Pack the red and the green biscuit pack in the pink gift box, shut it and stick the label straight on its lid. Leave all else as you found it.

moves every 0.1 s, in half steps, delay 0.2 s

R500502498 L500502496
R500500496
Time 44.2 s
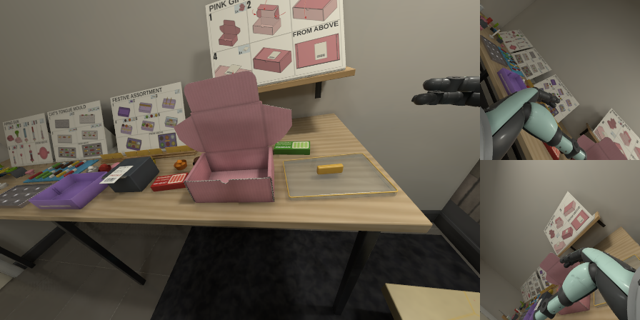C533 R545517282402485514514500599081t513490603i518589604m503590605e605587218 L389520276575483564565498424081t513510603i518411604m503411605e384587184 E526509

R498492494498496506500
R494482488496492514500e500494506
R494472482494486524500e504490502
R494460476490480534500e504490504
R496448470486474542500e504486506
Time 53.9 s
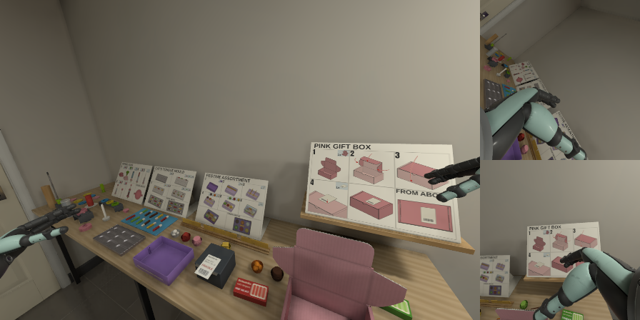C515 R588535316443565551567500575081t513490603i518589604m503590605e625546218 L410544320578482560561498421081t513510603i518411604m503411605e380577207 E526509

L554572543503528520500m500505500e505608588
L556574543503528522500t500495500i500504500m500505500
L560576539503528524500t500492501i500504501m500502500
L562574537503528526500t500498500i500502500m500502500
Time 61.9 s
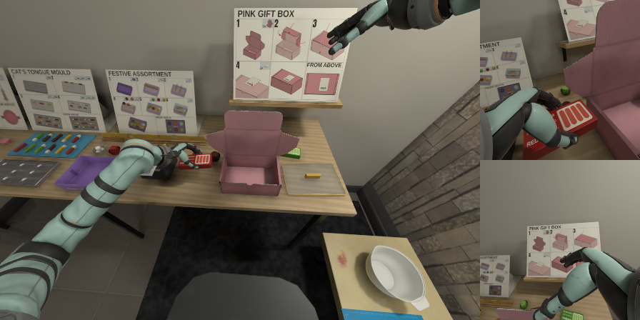C549 R547522348428565525532500595081t513490603i518589604m503590605e619533272 L465607343558581503504501400046t513489605i518431605m503431605e393600267 E504542

L601490473500506498500
L601498481500506500500
L602506491500506502500
L600516501500506502500t503475494m500509498
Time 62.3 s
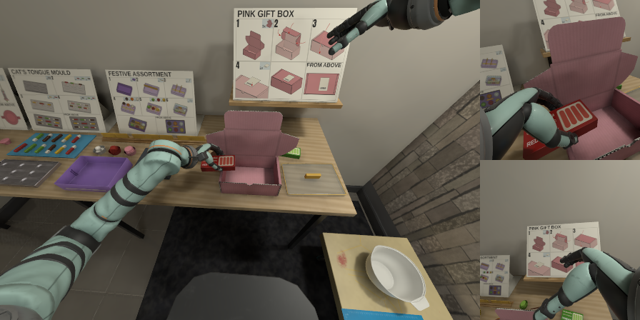C549 R547522348428565525532500595081t513490603i518589604m503590605e619533272 L488604338559581501500501400046t513489605i518431605m503431605e406603277 E504542

L595526513500508502500
L585534520500508500500
L557548517500504500500
L528558509500502500500
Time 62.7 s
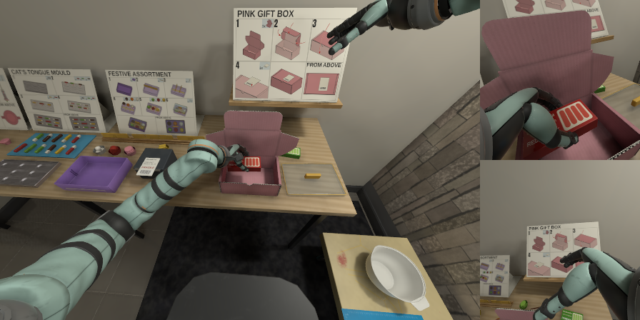C549 R547522348428565525532500595081t513490603i518589604m503590605e618533271 L511611342557582496494500400046t514489604i518431605m503431605e423604284 E504542

L508558504
L498556500
L496552498
L496548498
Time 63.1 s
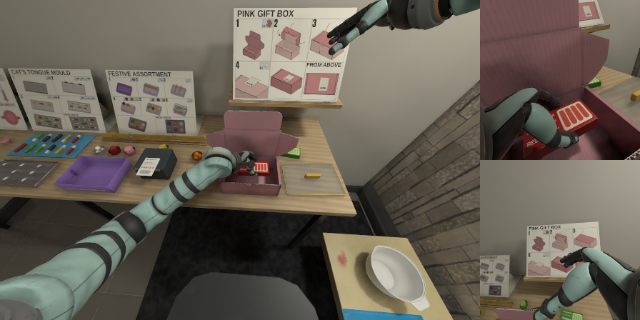C549 R547522347428565525532500595081t513490603i518589604m503590605e619533271 L513622343557582496494500400046t514489604i518431605m503431605e426608282 E504542

L498540500
L498534498t501481497i499513499m500506499
L498522498t500494500i500504500m500502500
Lt500501500i500499500m500499500
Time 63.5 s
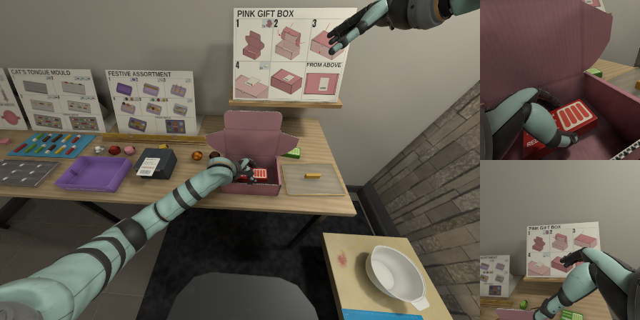C549 R547522348428565525532500595081t513490603i518589604m503590605e619533271 L513631343557582496494500400046t514489604i518431605m503431605e426610279 E504542

Lt500501500m500499500
Lt500501500i500498500m500498500
L498500498t500501500i500498500m500498500
Lt500506500i500494500m500495500
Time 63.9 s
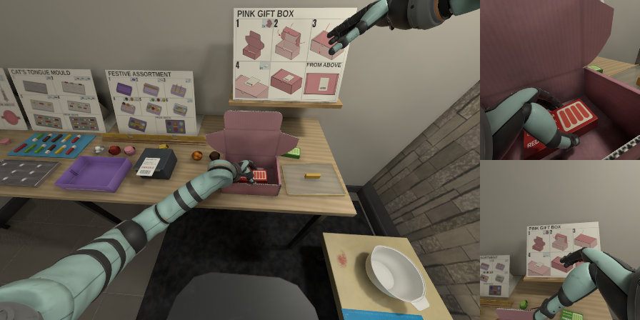C549 R547522348428565525532500595081t513490603i518589604m503590605e619533272 L513632343557582496494500400051t513492605i518429605m503429605e426610278 E504542

Lt500508500i500493500m500493500
Lt500506500i500495500m500495500
Li500499500m500498500
Lt499500500
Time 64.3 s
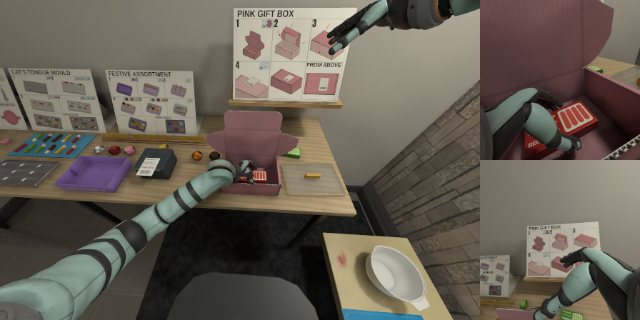C549 R547522348428565525532500595081t513490603i518589604m503590605e619533272 L513632343557582496494500400064t513499605i518423605m503422605e426610278 E504542

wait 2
R508536510498498498500t500505501i500495501m500495500 L498476498
R519574521494496496500 L498448498
R525590529492496496500i500495501m500495500 L500436500
R528594531492496496500t500503500i500499500m500499500 L498432498
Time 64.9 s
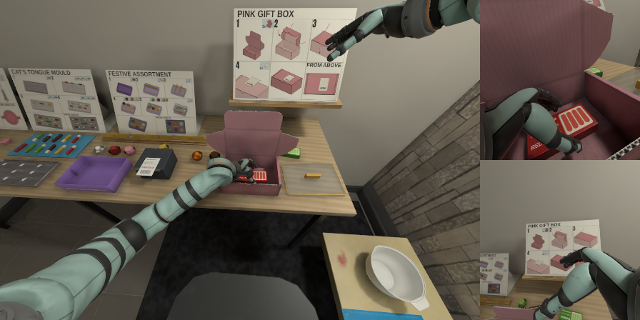C549 R549530350428566522531502595080t513493604i518585605m503586605e620537271 L513626343557582496494500400064t513499605i518423605m503422605e427609280 E504542

R526596531492496496500t500508501i500495501m500498500 L484434493500498498500
R526596531492496494500t500502500i500498500m500498500 L463442490502494494500
R524596531494496494500t500505501i500497500 L435456483502490490500
R522596533494498496500t500498499i500501499m500498500 L409470478501486486500e424504466
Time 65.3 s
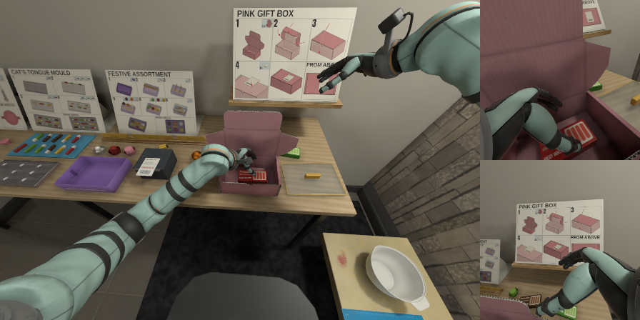C549 R555551358430570515528507596071t513499605i518581606m504584605e620547272 L509611342559581498496501400064t513499605i518423605m503422605e424606282 E504542

R520596533494498496500t500498500 L395478479501484486500
R518596533494498496500 L393482483499486486500
R518596533494500496500 L391484491499486486500
R516598533496500496500 L392488499499488486500
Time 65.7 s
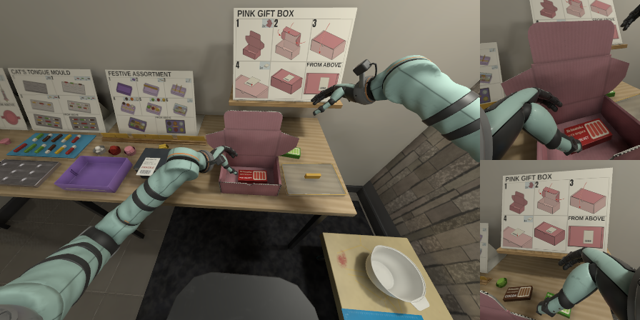C549 R560575367431572509525512596072t513497605i518582605m504582605e618557274 L486604337568573507509502400064t513499605i518423605m503422605e407607271 E504542

R512600531496500496500 L392492507499490488500
R511600529496500496500 L391498513500490490500
R511598527 L393502513500490490500
R511598525498500498500 L404502507500492490500
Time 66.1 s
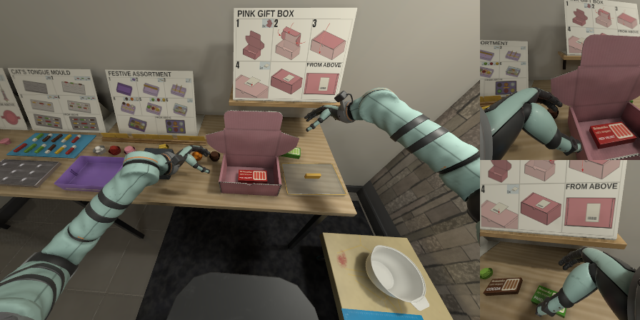C549 R562595373433574506525515596072t513497605i518582605m504582605e612567278 L465602338572568512516501401064t513499605i518423605m503422605e391603258 E504542

R509596526496502498500 L442502503
R509592524
R505582522498502498500
R501564516 L502502498
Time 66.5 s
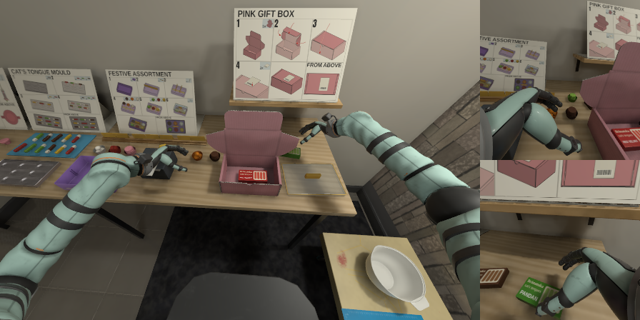C549 R565616379434575504525517595072t513497605i518582605m504582605e604577282 L451602339575564515519500402064t512499605i518423605m503422605e384599250 E504542

R498534508
R498510500
hold
hold
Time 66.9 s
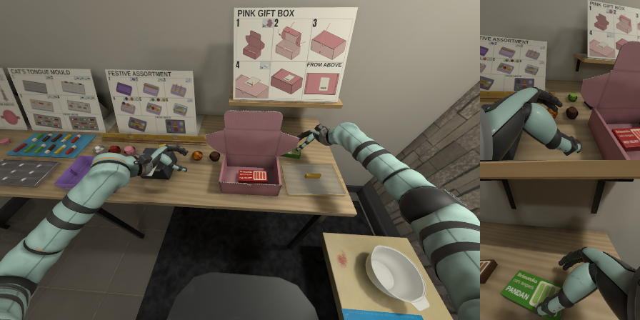C549 R564625381434575504525518595072t513497605i518582605m504582605e598580284 L451602339575565515520500402064t512499605i518423605m503422605e384599250 E504542

hold
hold
R500500500
R500498500
hold
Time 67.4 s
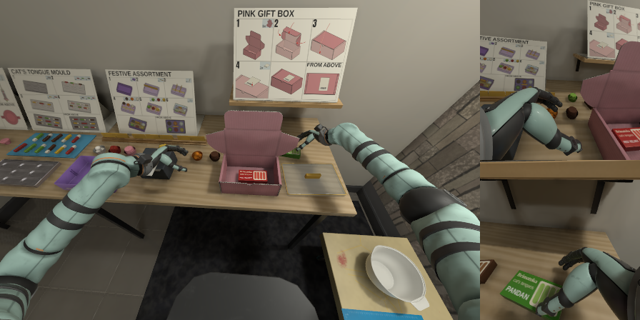C549 R564625381434575504525517595072t513497605i518582605m504582605e598580284 L451603339575565515520500402064t512499605i518423605m503422605e384599250 E504542

hold
hold
R490514493500498500500
R477526489
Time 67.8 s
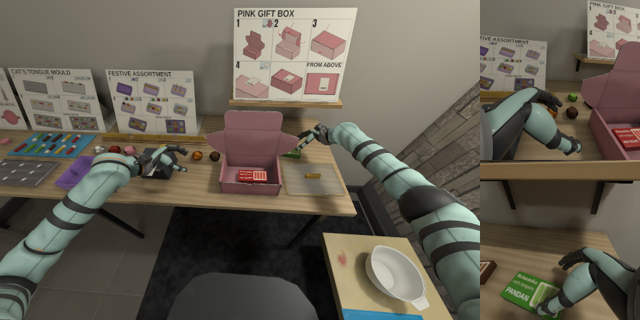C549 R564624382434575504525517595072t513497605i518582605m504582605e598580285 L451602339575565515520500402064t512499605i518423605m503422605e384599250 E504542

R474528491500498500500
R476524493500498500500
R478524495500498500500
R482522497
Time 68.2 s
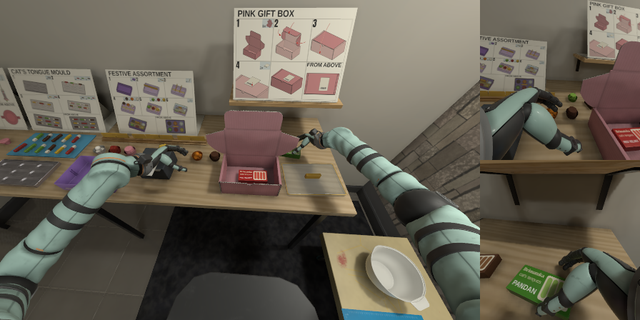C549 R559630380434575503524517596072t513497605i518582605m504582605e596583284 L452602339575565515520500402064t512499605i518423605m503422605e384599250 E504542

R490514498
hold
hold
Rt500502500i500496501m499497501
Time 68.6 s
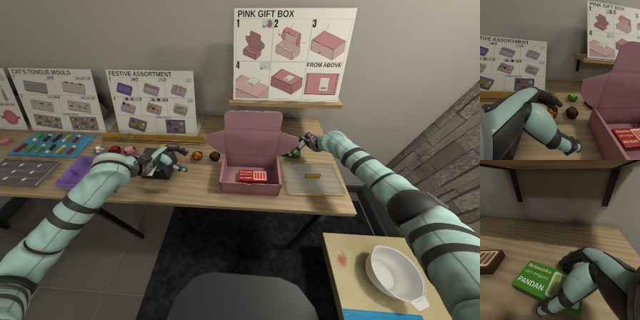C549 R557632380434575503524517596072t513497605i518582605m504581605e594585285 L451602339575565515520500402064t512499605i518423605m503422605e384599250 E504542

Rt500507500i500490501m499491501
Rt500511499i500487500m499487500
Rt500510500m499488500
Rt500498500i500497500m499495500
Rt500503500i500498500
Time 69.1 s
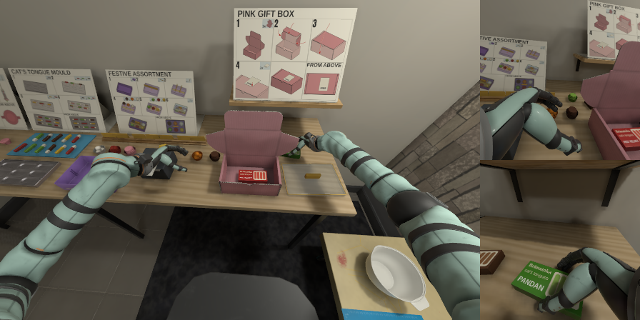C549 R557633380434575503523517596054t513505605i518571606m504572605e594585285 L452603339575565515520500402064t512499605i518423605m503422605e384599250 E504542

Rt500514499i500493499m500497499
Rt501524497i500487498m500493499
R500500496t501525496i500485498m500492499
R502484498t501526495i499483497m500489498
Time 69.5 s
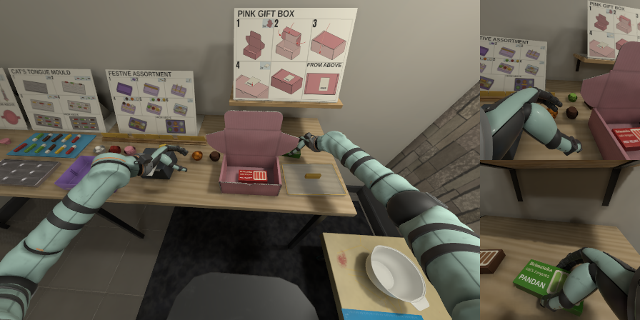C549 R557633380434575502523517596048t513508605i518568605m504570605e594585285 L452602339575565515520500402064t512499605i518423605m503422605e384599250 E504542

R504466498
R506456498i499483497
R510452496t502524495i500484497m500489499
R514448495t501511497i500492499m500492500
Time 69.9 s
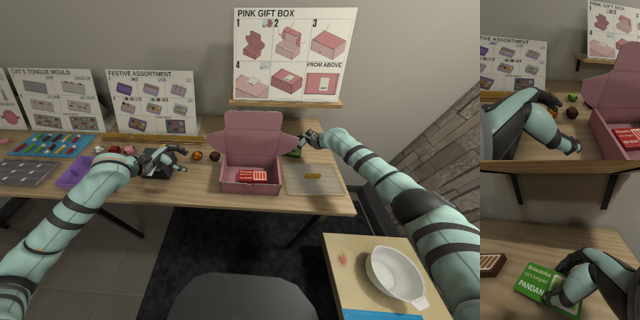C549 R558625380434575502524517596013t514530601i517552603m504560603e597582284 L451602339575565515520500402064t512499605i518423605m503422605e384599250 E504542

R514450497t499486504i501510503m500502502
R508468498
hold
R500500498
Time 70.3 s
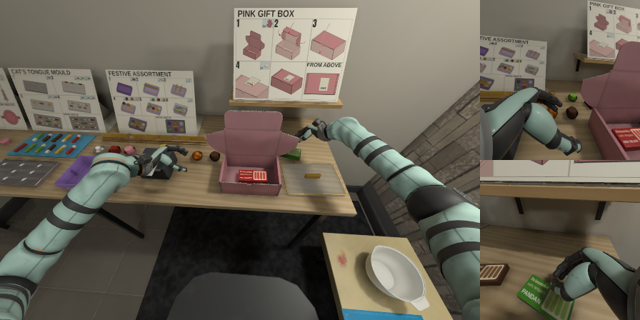C549 R560617380434575502524517596020t513525603i518557605m504559605e601578284 L451602339575565515520500402064t512499605i518423605m503422605e384599250 E504542

hold
hold
R506512490510502504500t500493500i500506500m500505500
R511526481520506507500t500488500i500511500m500511500
R515534477527508511500t500484500i500516500m500516500
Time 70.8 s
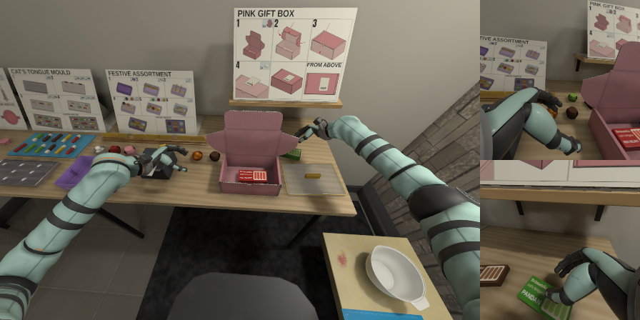C549 R560617380434575503523517596030t513518604i518561605m504561605e602579282 L452602339575565515520500402064t512499605i518423605m503422605e384599250 E504542

R517534477527506511500t500483500i500516500m500516500
R511524483518504507500
R502512492t500494500
R490516500
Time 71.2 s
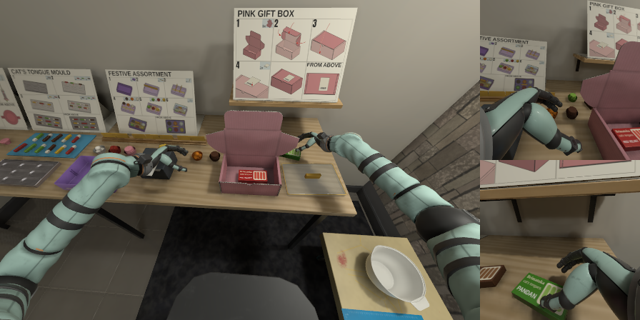C549 R563623376429568519527501596066t513501605i518579606m504579605e606588273 L451602339575565515520500402064t512499605i518423605m503422605e384599250 E504542

R480528505
R476532505
R476530505
R476528505
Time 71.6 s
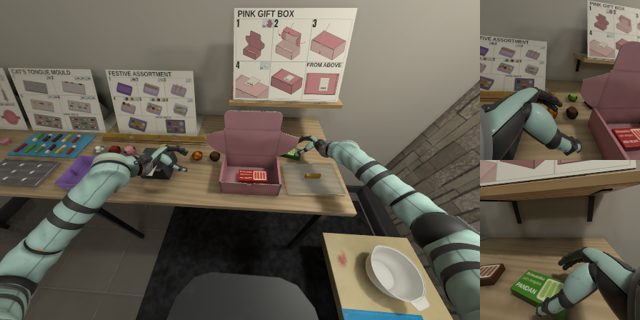C549 R560629377429567520528500596072t513497605i518582605m504581605e603590274 L452603339575565515520500402064t512499605i518423605m503422605e384599250 E504542

R478524505
R486514503
R494506500
hold
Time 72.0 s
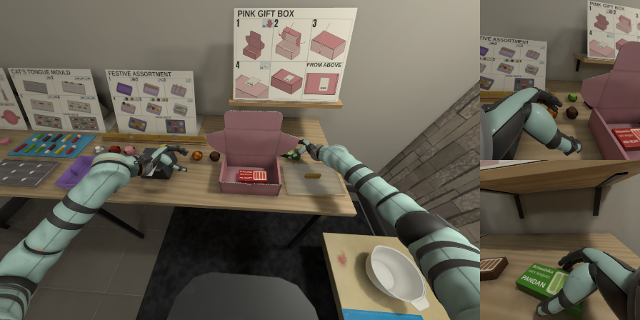C549 R556633378428567520528500596072t513497605i518582605m504581605e598592276 L451602339575565515520500402064t512499605i518423605m503422605e384599250 E504542

Rt500501500i500499500m500498500
Rt500507500i500493500m500493500
Rt500512500i500489500m500488500
Rt500511500i500489500m500488500
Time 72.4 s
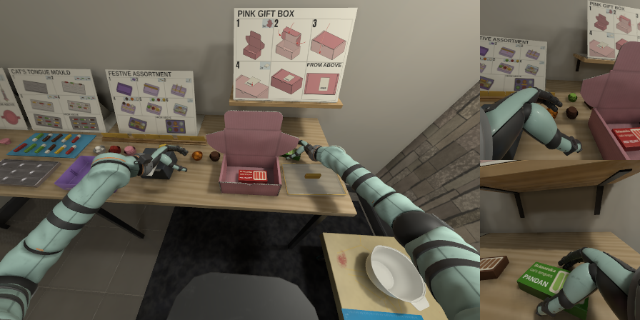C549 R555634378429567520528500596068t513499605i518579606m504579605e598593276 L451602339575565515520500402064t512499605i518423605m503422605e384599250 E504542

Rt500502500i500499500m500499500
Rt500509500i499494500m500497500
Rt501518498i499489499m500495499
Rt502525496i499484498m500491499
